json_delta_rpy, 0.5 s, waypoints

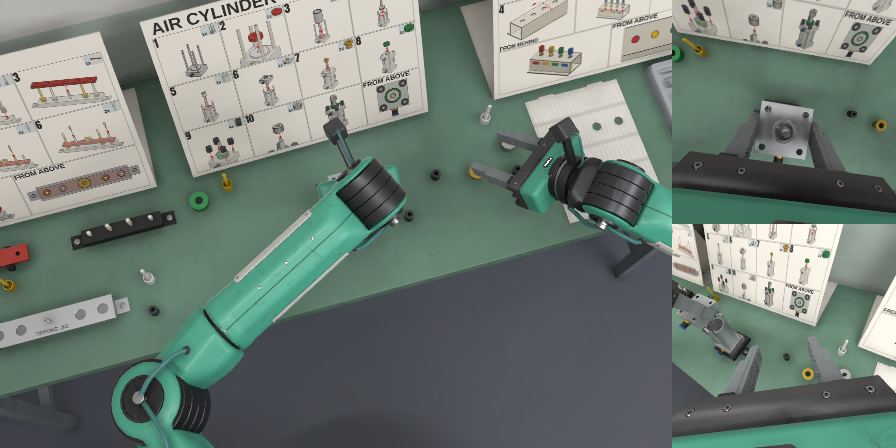R 685 -185 190, 67 48 -57, 59 -81 0, 56. L 703 29 156, 38 -1 -93, -2 -100 0, 57. Camera 291 169 1373, 29 -8 -95, -28 -96 0

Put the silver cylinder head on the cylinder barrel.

{"right": {"position": {"x": 0.2, "y": 1.0, "z": 0.0}, "rotation": {"roll": -0.3, "pitch": 0.2, "yaw": 0.3}}, "left": {"position": {"x": 0.0, "y": 0.5, "z": -10.0}, "rotation": {"roll": 0.1, "pitch": -0.1, "yaw": 0.2}, "grip": 0.43}}
